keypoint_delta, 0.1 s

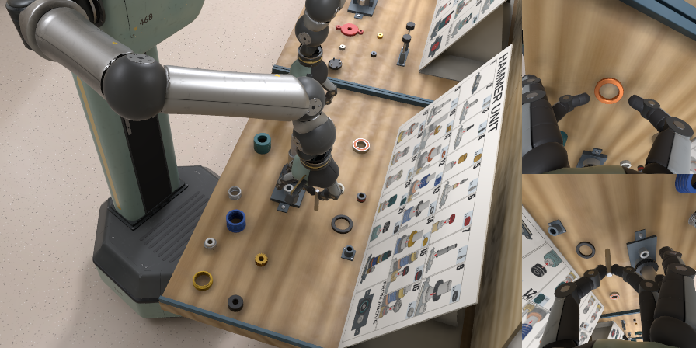R 113 1036 780, 10 98 18, -85 -1 53, 4, tips 0 -12 144, 23 79 145, 0 10 146, -23 80 144. L 112 1120 1127, 0 100 -1, 100 0 -4, 55, tips 0 37 135, 23 -98 133, 0 -35 135, -23 -98 133. Camera 1945, 0 78 62, 100 0 0

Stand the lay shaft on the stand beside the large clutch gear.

R470498538496500504504500499t500512495m500482491r500498500 L500500500505500499496500500t500500499i500496496m500499500r500496496
